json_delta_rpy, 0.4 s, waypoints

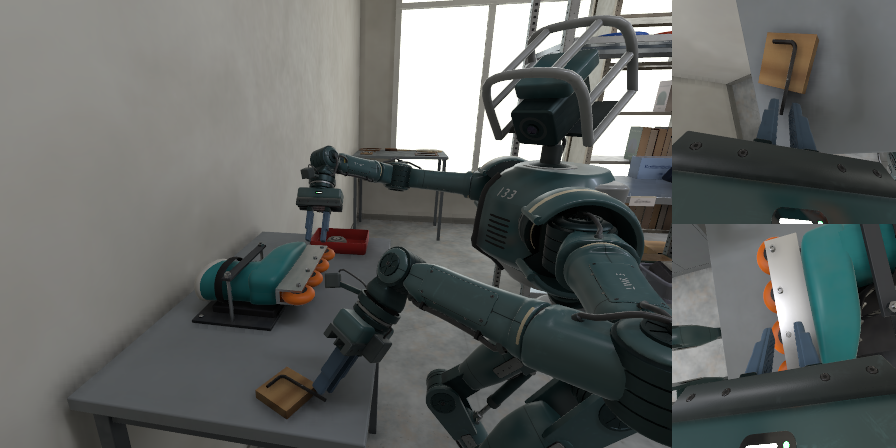R 533 20 140, 0 57 -82, 100 1 1, 26. L 430 387 38, 51 27 -81, -39 -77 -50, 15. Base. Camera 330 831 438, 18 -94 -30, -98 -18 -1

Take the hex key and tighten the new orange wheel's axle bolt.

{"right": {"position": {"x": 0.0, "y": 0.0, "z": 0.2}}, "left": {"position": {"x": 12.2, "y": 6.3, "z": -18.2}, "rotation": {"roll": 0.0, "pitch": -0.1, "yaw": 0.0}}, "base": {"forward": 0.0, "left": -0.1, "turn_left": 0.0}}
